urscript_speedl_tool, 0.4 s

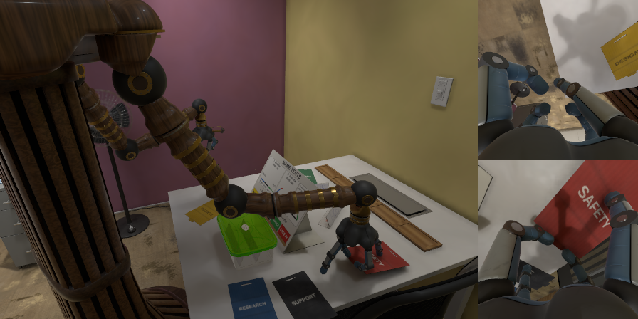R 362 765 745, 0 100 0, 30 0 -95, 29, tips 0 -25 162, 116 0 177, 0 24 162, -116 0 177. L -225 631 1422, 0 100 0, 76 0 -65, 15, tips 0 0 179, 35 0 132, 0 -34 132, -34 0 132. Base. Camera 814, -2 42 91, 100 5 0

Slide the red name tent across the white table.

speedl(in_tool([-0.001, 0.001, -0.155, 0.00, 0.00, 0.00]), a=5) # right
rq_move(236) # right
set_thumb([0.000, 0.000, 0.000]) # right
set_index([0.000, 0.000, 0.000]) # right
set_middle([0.000, 0.000, 0.000]) # right
set_ring([0.000, 0.000, 0.000]) # right
speedl(in_tool([0.000, 0.000, 0.000, 0.00, 0.00, 0.00]), a=5) # left
rq_move(235) # left
set_thumb([0.000, 0.000, 0.000]) # left
set_index([0.000, 0.000, 0.000]) # left
set_middle([0.000, 0.000, 0.000]) # left
set_ring([0.000, 0.000, 0.000]) # left
set_base([0.000, 0.000, 0.000])
